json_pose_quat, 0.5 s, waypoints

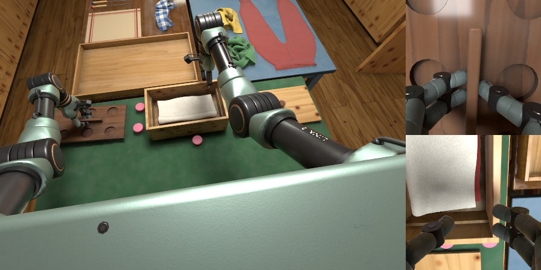R 633 -104 157, 0 0 -100, 100 1 0, 41, tips 0 -30 145, 12 29 147, -12 28 146. L 583 430 48, 0 0 -100, -100 5 0, 8, tips 0 13 144, 12 -13 146, -12 -13 146. Base. Camera 115 -7 769, 41 -6 -91, -15 -99 0
{"right": {"position": [0.633, -0.104, 0.157], "rotation": [0.001, -0.704, -0.710, 0.000], "gripper": 0.041, "thumb": [0.000, -0.030, 0.145], "index": [0.012, 0.029, 0.147], "middle": [-0.012, 0.028, 0.146]}, "left": {"position": [0.583, 0.430, 0.048], "rotation": [0.000, -0.690, 0.724, 0.000], "gripper": 0.008, "thumb": [0.000, 0.013, 0.144], "index": [0.012, -0.013, 0.146], "middle": [-0.012, -0.013, 0.146]}, "base": [0.000, 0.000, 0.000]}

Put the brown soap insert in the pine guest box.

{"right": {"position": [0.633, -0.105, 0.157]}, "left": {"position": [0.579, 0.417, 0.130], "rotation": [-0.005, -0.697, 0.716, -0.017], "gripper": 0.000, "thumb": [0.000, 0.007, 0.142], "index": [0.012, -0.009, 0.145], "middle": [-0.012, -0.009, 0.145]}}
